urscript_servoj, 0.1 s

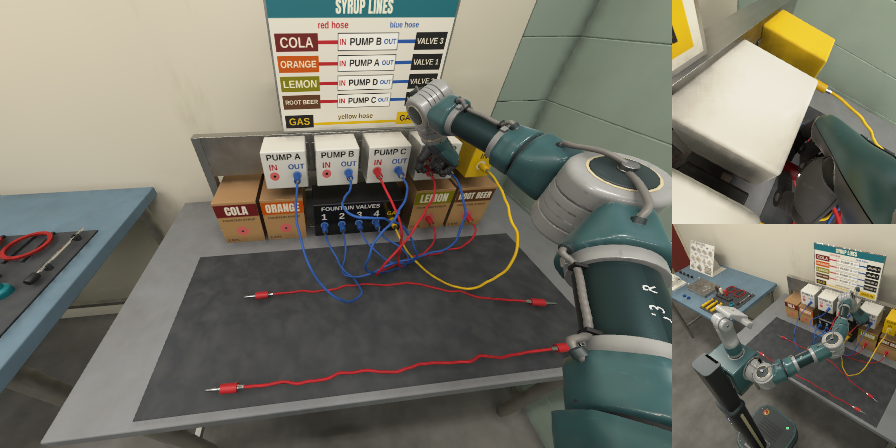R joints 101 36 -96 56 67 -92 112, 716 -326 223, 24 17 -96, 4 -99 -17, 4, tips 14 34 106, 18 60 109, 6 45 62, -10 43 56, -22 42 51. Torso joints 599. Base. Head -6 41. Camera 137 -11 568, 75 -8 -66, -10 -99 0
servoj([1.7643, 0.6210, -1.6749, 0.9796, 1.1676, -1.6111, 1.9501])
rq_move(246)
set_thumb([0.014, 0.034, 0.106])
set_index([0.018, 0.060, 0.109])
set_middle([0.006, 0.045, 0.062])
set_ring([-0.010, 0.043, 0.056])
set_little([-0.022, 0.042, 0.051])
set_torso([0.599])
set_base([0.000, 0.000, 0.0000])
set_head([-0.1036, 0.7155])

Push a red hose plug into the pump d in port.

servoj([1.7663, 0.6284, -1.6747, 0.9907, 1.1686, -1.6171, 1.9491])
rq_move(255)
set_thumb([0.019, 0.053, 0.094])
set_index([0.023, 0.039, 0.094])
set_head([-0.1035, 0.7167])
